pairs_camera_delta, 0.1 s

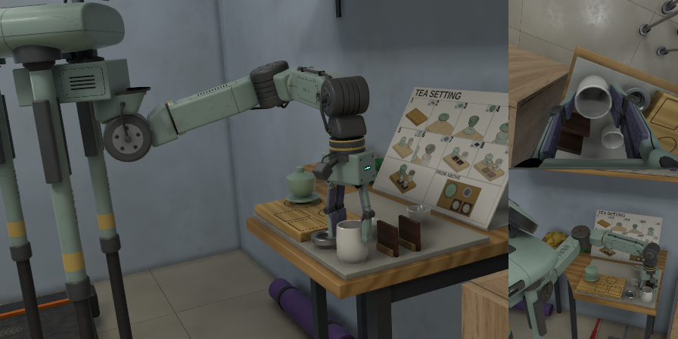R 181 110 1036, 9 97 22, -67 -10 74, 54. Base. Camera 426, -9 -97 -22

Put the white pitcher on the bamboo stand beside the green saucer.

position x=+0 y=-3 z=+0 rotation rx=+0.1 ry=+0.0 rz=+0.0 grip=-6
